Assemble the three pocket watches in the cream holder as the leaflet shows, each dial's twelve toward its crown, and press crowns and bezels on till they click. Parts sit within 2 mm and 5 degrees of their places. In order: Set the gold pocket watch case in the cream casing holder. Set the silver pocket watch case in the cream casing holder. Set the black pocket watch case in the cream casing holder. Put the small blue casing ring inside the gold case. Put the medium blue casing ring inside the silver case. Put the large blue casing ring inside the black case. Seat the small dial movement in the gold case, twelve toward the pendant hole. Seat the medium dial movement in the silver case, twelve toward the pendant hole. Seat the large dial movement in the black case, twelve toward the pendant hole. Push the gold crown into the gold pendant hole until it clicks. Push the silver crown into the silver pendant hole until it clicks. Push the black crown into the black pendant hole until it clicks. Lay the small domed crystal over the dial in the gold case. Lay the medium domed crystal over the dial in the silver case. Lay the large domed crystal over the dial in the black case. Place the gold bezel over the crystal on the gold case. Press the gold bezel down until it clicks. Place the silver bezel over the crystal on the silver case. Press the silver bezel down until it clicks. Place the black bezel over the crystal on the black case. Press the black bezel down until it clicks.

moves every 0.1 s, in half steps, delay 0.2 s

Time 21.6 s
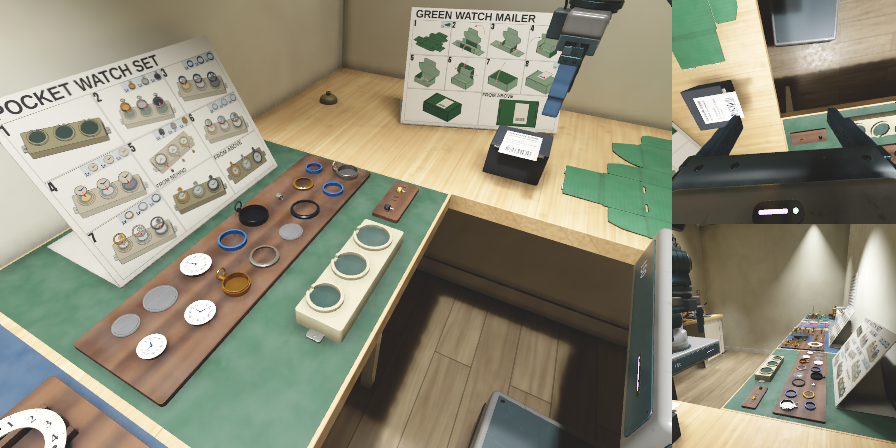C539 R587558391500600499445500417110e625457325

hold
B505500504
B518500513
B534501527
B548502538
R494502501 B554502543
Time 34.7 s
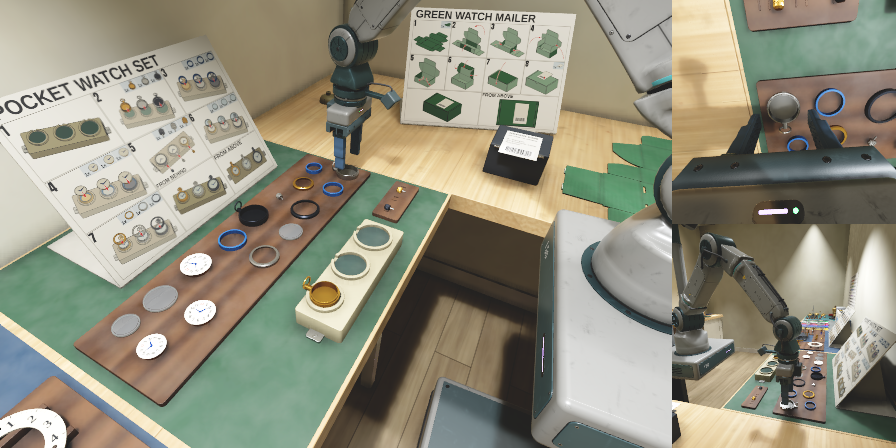C539 R508607428499600499452499412060e556489384

R502530499
R502524499
R500516500
R500510500
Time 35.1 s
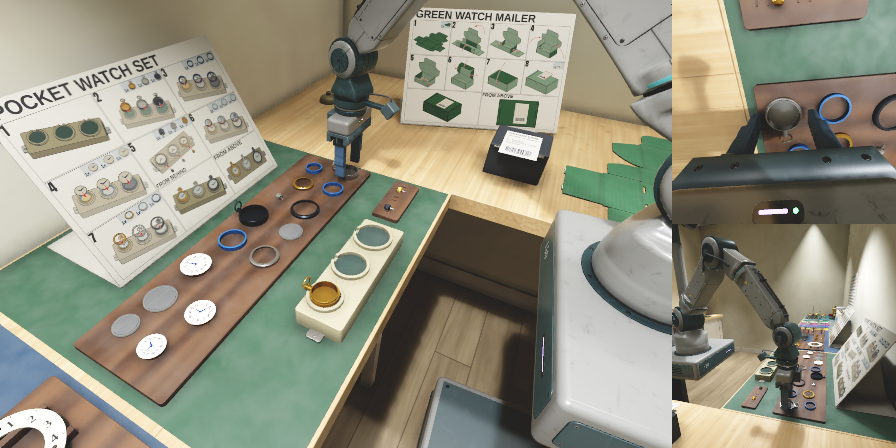C539 R508612428500600499452499412060e555491385

hold
hold
R500500500500500500485
hold
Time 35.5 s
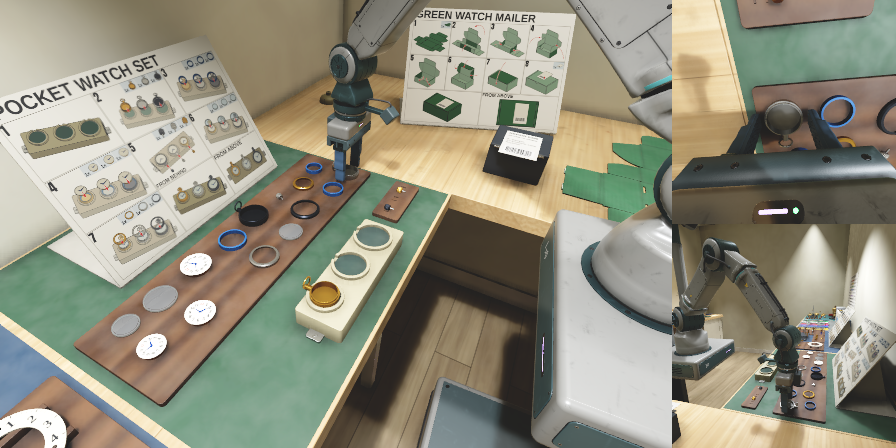C539 R508614428500600499452499412060e554493386

R500500500
hold
R500500500500500500495
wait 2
R500490500
R500478500
R500452496
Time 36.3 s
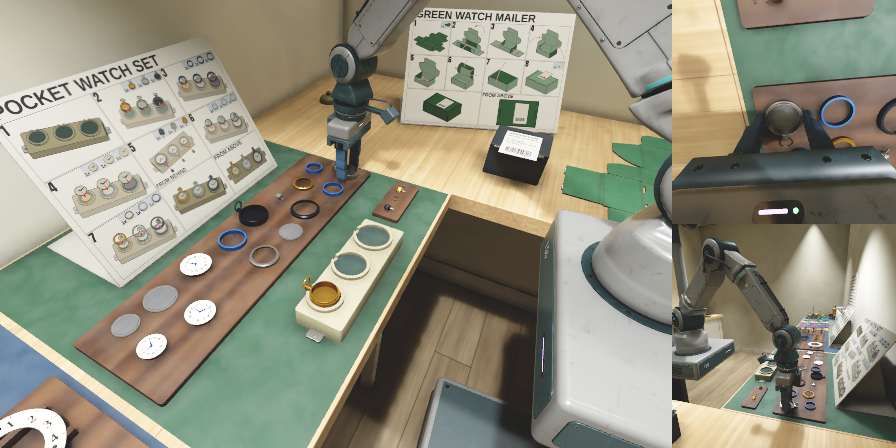C539 R508614428500600499452499412049e554493386

R501432484
R501428458
R498444428
R498468404
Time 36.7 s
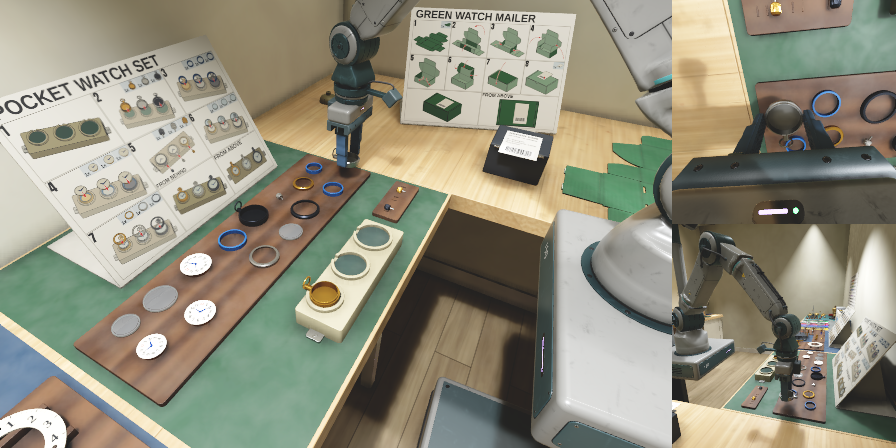C539 R509603426499600499452499412049e557488382

R497488393
R499498388
R499500388
R499500388
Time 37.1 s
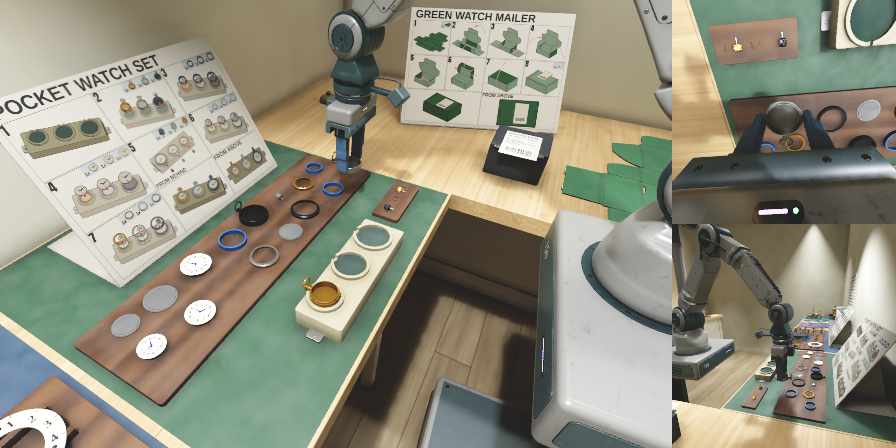C539 R508598406500600500452500412049e559478371

R499500388
R497500387
R497498387
R499498388
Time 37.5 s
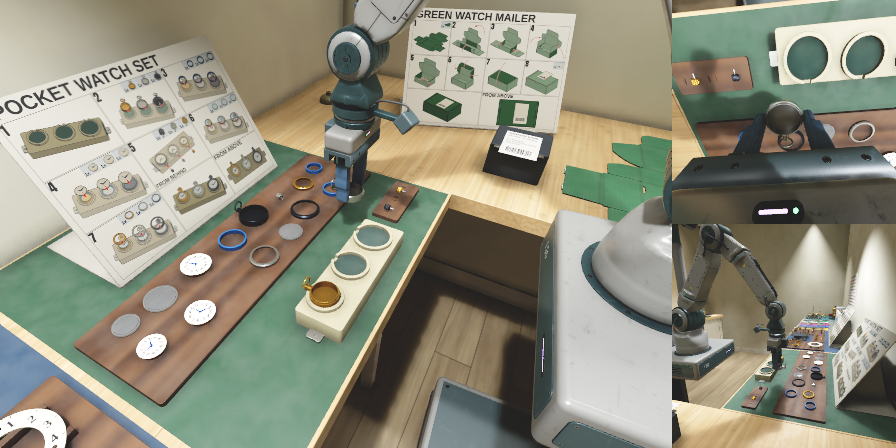C539 R508598383500600500452500412049e559472359

R499500393
R500504408
R500510428
R501518458
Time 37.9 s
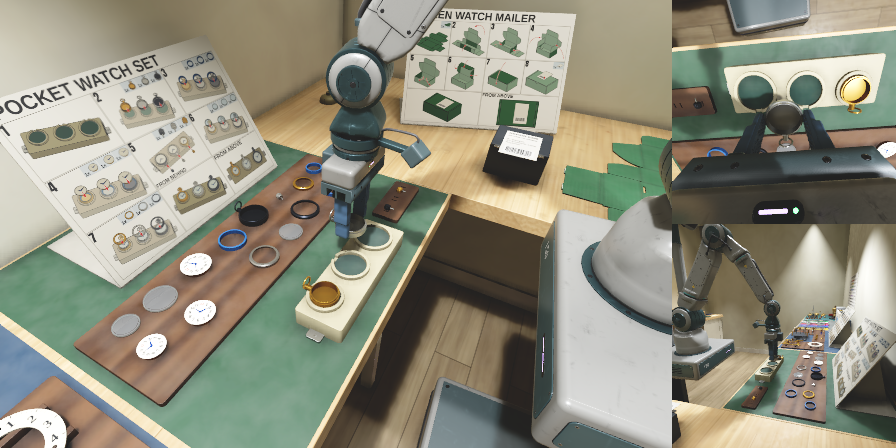C539 R507598360500600500452500412049e559469348

R499526483
R499524498
R498514501
R500506500
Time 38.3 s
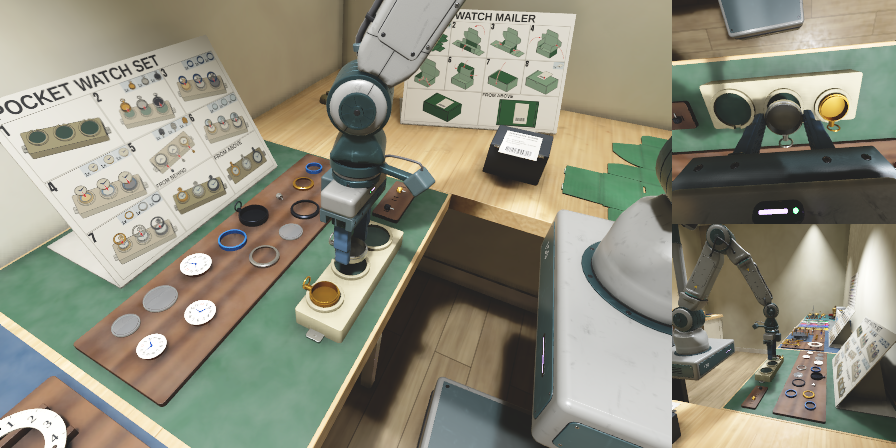C539 R507602353500600500452500412049e556470344

hold
R500500500
hold
hold
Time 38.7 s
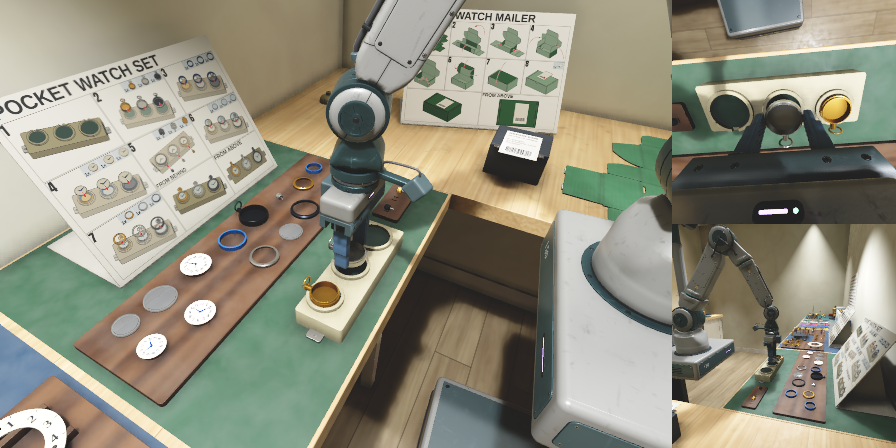C539 R507603353500600500452500412049e554471344

R500506500
R502514499
R502518499
R500518500
R501516502
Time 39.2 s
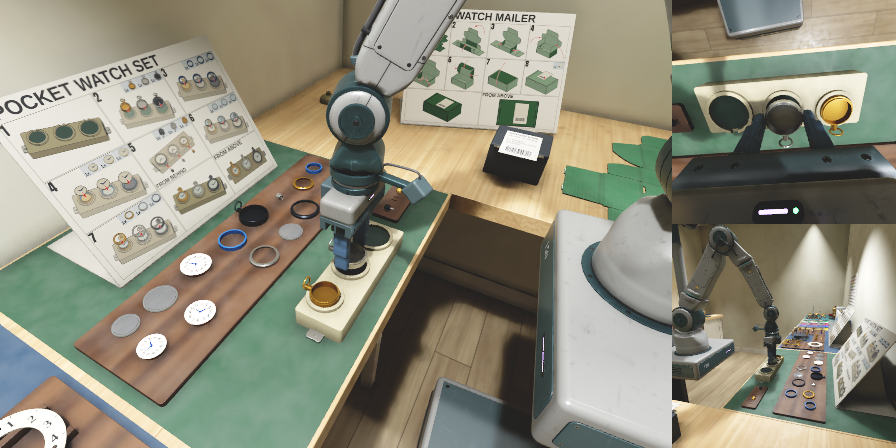C539 R507605352500600500452500412049e553471345

R501512502
R500506500
R500502500500500500510
R500500500500500500509
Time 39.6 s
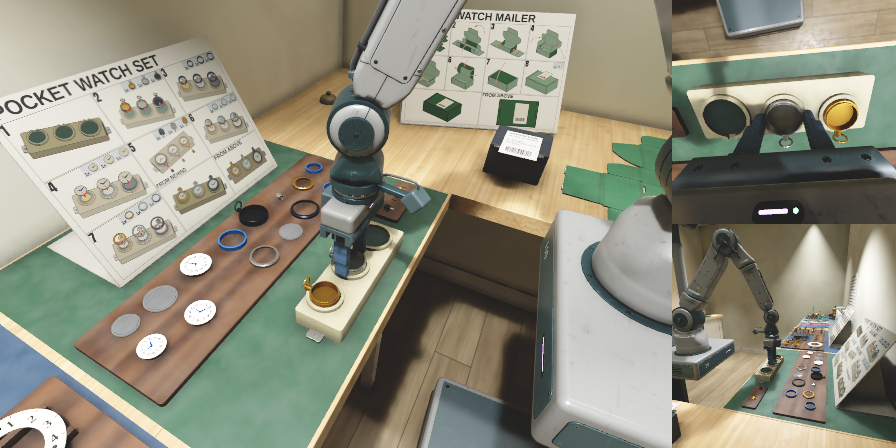C539 R507608353500600500452500412049e551473345

hold
hold
hold
hold
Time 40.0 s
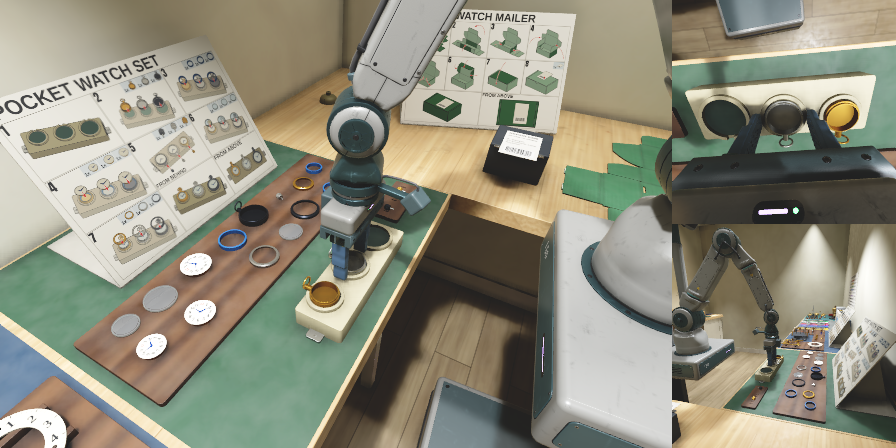C539 R507608353500600500452500412058e551473345

R500492500
R500484500
R497466503
R489454509500500500508
R467460528
R442474546
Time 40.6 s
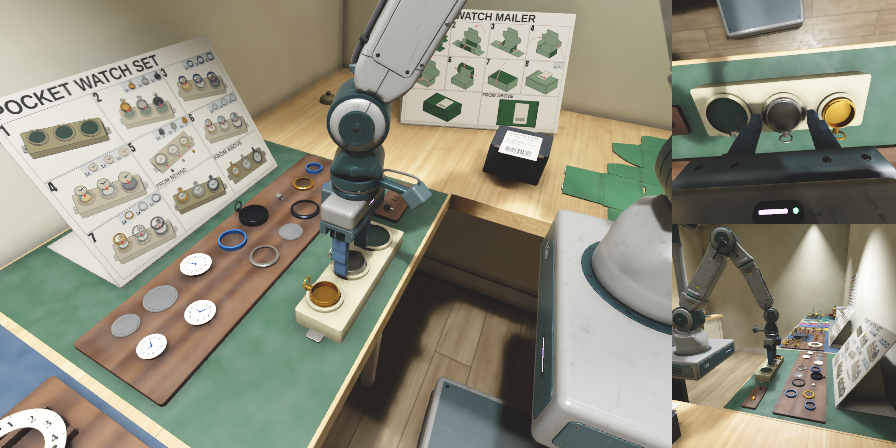C539 R507606353500600500452500412058e553471345

R422490564
R412498571500498500500
R410500577
R409500575
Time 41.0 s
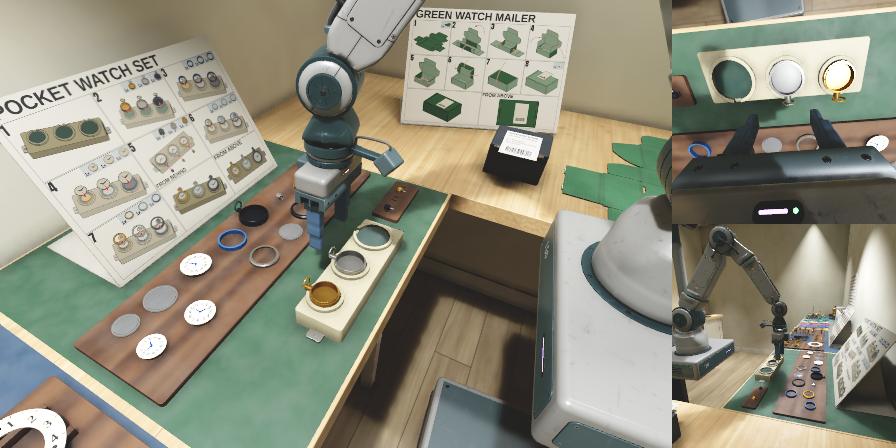C539 R497599361500600499452500412066e552473348

R409500575
R410502572
R417506569
R430514558
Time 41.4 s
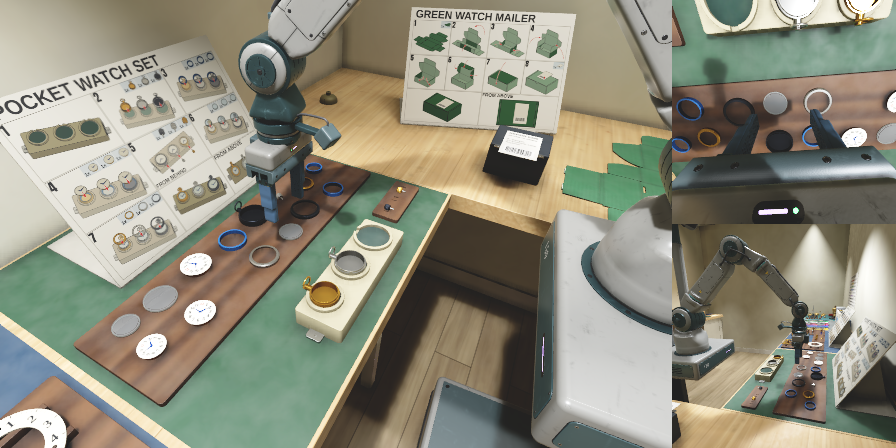C539 R478599377500600499453499412066e542483356

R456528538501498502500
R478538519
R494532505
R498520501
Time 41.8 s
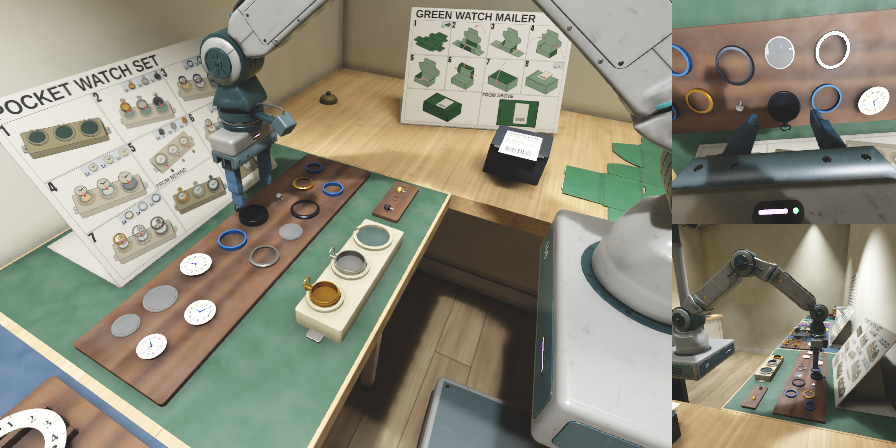C539 R465601388500600499453499412066e533496363

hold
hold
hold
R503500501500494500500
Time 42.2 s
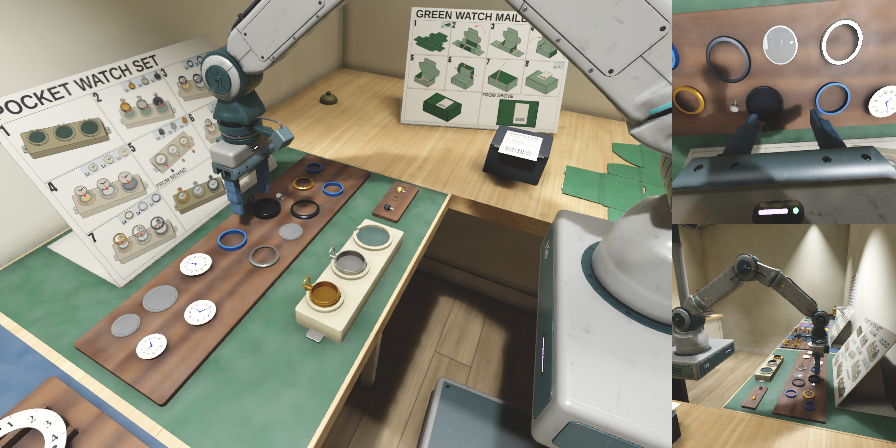C539 R463607389500600499453499412066e531499364

R505500506500484500500
R513500514500464500500
R519500518500448500500
R522500519500442500500
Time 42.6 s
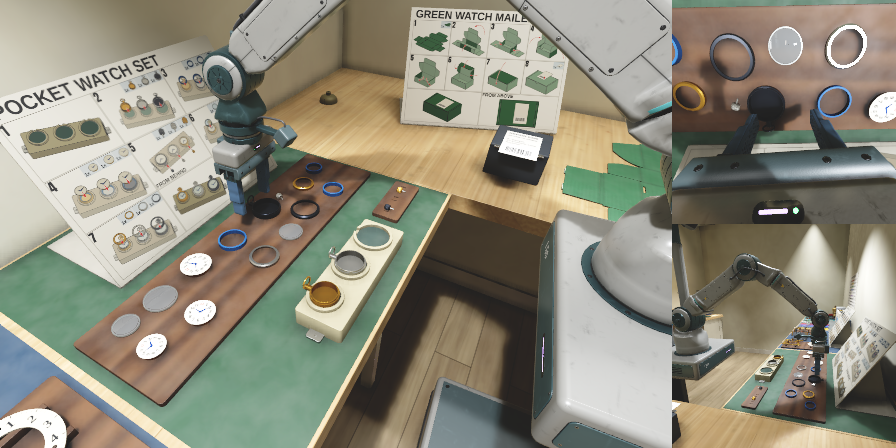C539 R464607390500600499460499408066e532499365

R521500517500446500500
R515504513500462500500
R507512506500482500500
R503526501
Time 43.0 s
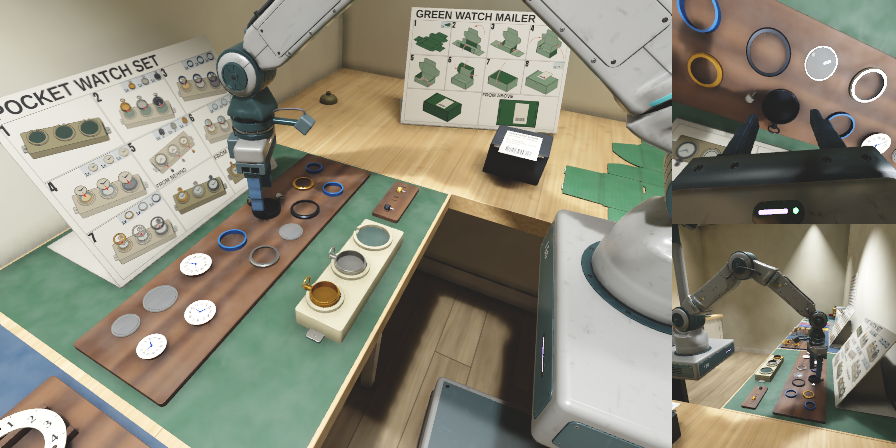C539 R467607393500600499495499400066e536497370

R500536500
R500530500500500500500
R500520500
hold
